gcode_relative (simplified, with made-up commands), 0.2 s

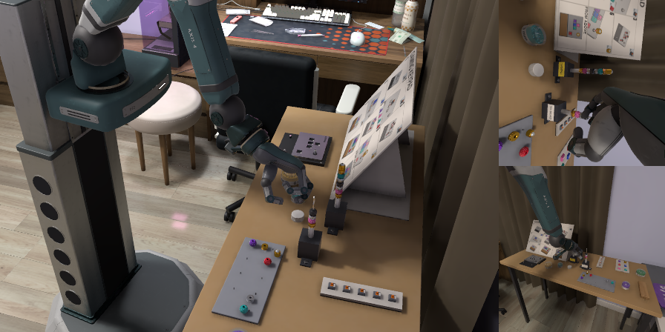R 602 -125 119, 38 -60 -71, 85 53 0, 11, tips 18 28 107, 17 66 108, 6 43 74. Camera 866 -935 828, -33 74 -58, 91 41 1

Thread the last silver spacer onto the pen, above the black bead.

G91 G1 X-9.1 Y-41.8 Z-10.9 A-0.3 B-0.3 C-4.1 S10.9
